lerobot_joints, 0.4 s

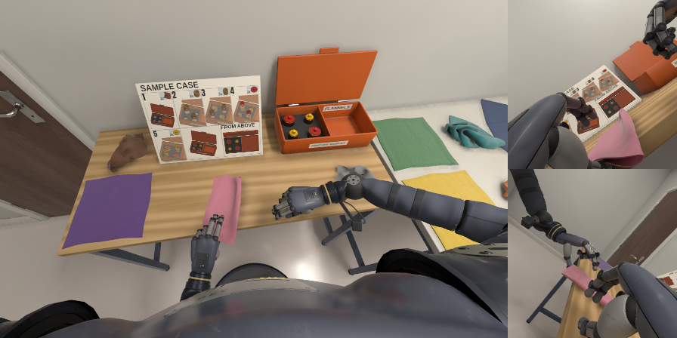R joints 15 63 -58 110 130 -40 -100, 310 -130 919, 0 50 -87, -1 87 50, 28, tips 15 25 124, 24 69 125, 6 68 125, -10 40 66, -21 39 60. L joints -46 -4 -10 104 159 -33 -172, 308 78 884, 79 -21 -57, -55 15 -82, 61, tips 15 -9 125, 24 -86 126, 6 -82 125, -10 -40 66, -22 -39 59. Torso joints 829. Base. Head -8 58. Camera 118 -10 1525, 52 -7 -85, -14 -99 0
{"right_j1.pos": 15.2, "right_j2.pos": 62.6, "right_j3.pos": -57.6, "right_j4.pos": 109.9, "right_j5.pos": 129.5, "right_j6.pos": -40.2, "right_j7.pos": -99.7, "right_grip.pos": 30, "right_thumb_x.pos": 15.2, "right_thumb_y.pos": 25.0, "right_thumb_z.pos": 124.0, "right_index_x.pos": 23.6, "right_index_y.pos": 68.6, "right_index_z.pos": 125.1, "right_middle_x.pos": 6.2, "right_middle_y.pos": 68.4, "right_middle_z.pos": 124.9, "right_ring_x.pos": -9.8, "right_ring_y.pos": 40.0, "right_ring_z.pos": 65.9, "right_little_x.pos": -21.0, "right_little_y.pos": 38.6, "right_little_z.pos": 59.7, "left_j1.pos": -45.7, "left_j2.pos": -3.9, "left_j3.pos": -9.9, "left_j4.pos": 103.7, "left_j5.pos": 159.2, "left_j6.pos": -33.4, "left_j7.pos": -172.2, "left_grip.pos": 63, "left_thumb_x.pos": 14.8, "left_thumb_y.pos": -8.5, "left_thumb_z.pos": 124.5, "left_index_x.pos": 23.6, "left_index_y.pos": -86.3, "left_index_z.pos": 125.8, "left_middle_x.pos": 6.2, "left_middle_y.pos": -82.2, "left_middle_z.pos": 125.2, "left_ring_x.pos": -10.0, "left_ring_y.pos": -40.0, "left_ring_z.pos": 65.8, "left_little_x.pos": -21.7, "left_little_y.pos": -38.7, "left_little_z.pos": 59.2, "t1.pos": 828.5, "forward.pos": 0.0, "left.pos": 0.0, "turn_left.pos": 0.0, "pan.pos": -7.9, "tilt.pos": 58.1}

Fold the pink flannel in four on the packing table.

{"right_j1.pos": 15.2, "right_j2.pos": 62.6, "right_j3.pos": -57.6, "right_j4.pos": 109.9, "right_j5.pos": 129.5, "right_j6.pos": -40.2, "right_j7.pos": -99.7, "right_grip.pos": 30, "right_thumb_x.pos": 15.2, "right_thumb_y.pos": 25.2, "right_thumb_z.pos": 124.0, "right_index_x.pos": 23.5, "right_index_y.pos": 68.7, "right_index_z.pos": 125.3, "right_middle_x.pos": 6.1, "right_middle_y.pos": 68.8, "right_middle_z.pos": 125.1, "right_ring_x.pos": -9.9, "right_ring_y.pos": 39.9, "right_ring_z.pos": 65.8, "right_little_x.pos": -20.7, "right_little_y.pos": 38.6, "right_little_z.pos": 59.8, "left_j1.pos": -45.8, "left_j2.pos": -4.1, "left_j3.pos": -9.7, "left_j4.pos": 102.8, "left_j5.pos": 159.1, "left_j6.pos": -34.4, "left_j7.pos": -172.3, "left_grip.pos": 51, "left_thumb_x.pos": 14.8, "left_thumb_y.pos": -14.8, "left_thumb_z.pos": 124.5, "left_index_x.pos": 23.5, "left_index_y.pos": -80.0, "left_index_z.pos": 125.8, "left_middle_x.pos": 6.2, "left_middle_y.pos": -74.1, "left_middle_z.pos": 125.3, "left_ring_x.pos": -10.1, "left_ring_y.pos": -40.3, "left_ring_z.pos": 65.7, "left_little_x.pos": -21.5, "left_little_y.pos": -38.7, "left_little_z.pos": 59.4, "t1.pos": 828.5, "forward.pos": 0.0, "left.pos": 0.0, "turn_left.pos": 0.0, "pan.pos": -7.9, "tilt.pos": 58.0}
